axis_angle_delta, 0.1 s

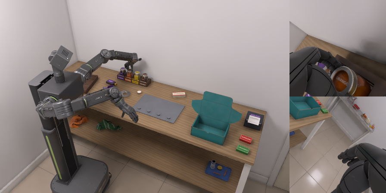R 576 -65 311, 0 0 -100, 100 0 0, 81, tips 13 -10 103, 18 89 104, 3 90 105, -11 90 102, -24 88 86. L 207 795 111, -1 0 -100, 85 -52 -1, 52, tips 12 -6 105, 20 -71 105, 6 -70 105, -8 -34 55, -18 -33 50. Base. Camera 1091 -1155 1348, -29 76 -59, 94 34 -2

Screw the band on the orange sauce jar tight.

right position: 0.0 0.0 0.0
left position: 0.2 -0.1 -0.1; rotation: -0.13 0.14 -0.98 0.5; gripper: 4.5; thumb: 0.1 -0.7 0.0; index: 0.0 0.2 0.0; middle: 0.0 0.3 0.0; ring: 0.0 0.0 -0.1; little: 0.0 0.0 -0.1
base: 0.0 0.0 0.0
